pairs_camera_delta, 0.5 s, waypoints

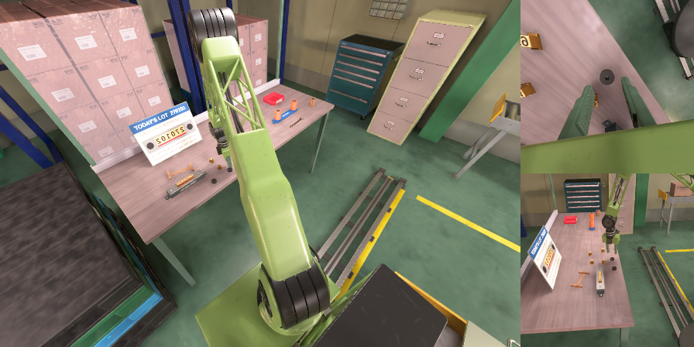R -180 -57 1175, 7 69 72, 37 65 -66, 45. Base. Camera 886, 0 -68 -73

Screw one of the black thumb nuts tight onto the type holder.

position x=-2 y=+39 z=+39 rotation rx=+0.8 ry=-2.7 rz=+3.2 grip=-1
